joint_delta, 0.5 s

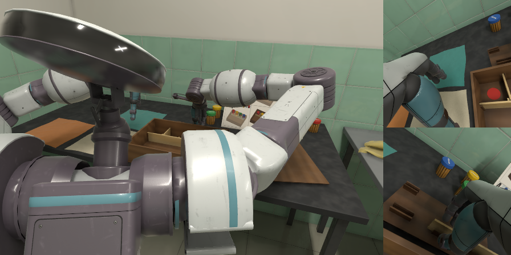R joints -29 130 64 108 62 -72 87, 830 -258 830, 1 0 -100, 92 -39 1, 28, tips 22 34 153, 30 82 155, 6 82 154. L joints 127 36 -70 113 60 -97 70, 758 39 947, 0 0 -100, -100 0 0, 119, tips 22 14 152, 30 -130 154, 6 -130 154. Torso joints 225. Base. Camera -237 -115 1334, 90 -9 -43, -9 -100 3

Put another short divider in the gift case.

R500500500500499500501490t500504500i500494500m500494500
